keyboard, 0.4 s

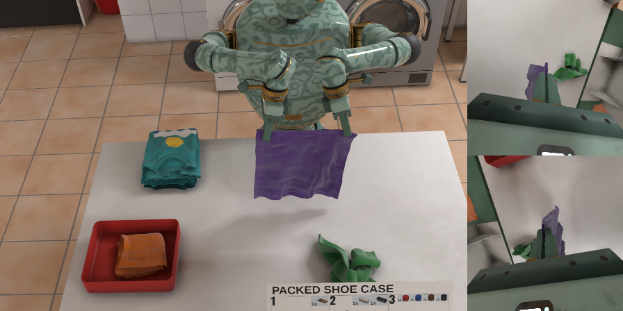R 4 1143 1219, -20 96 -20, -4 20 98, 3. L 226 1142 1219, 23 95 -21, -5 -20 -98, 3. Base. Camera 1455, -5 71 71, 100 8 0

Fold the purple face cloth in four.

R> f12 s24 k2 x1 L> d1 f8 s24 k2 x3
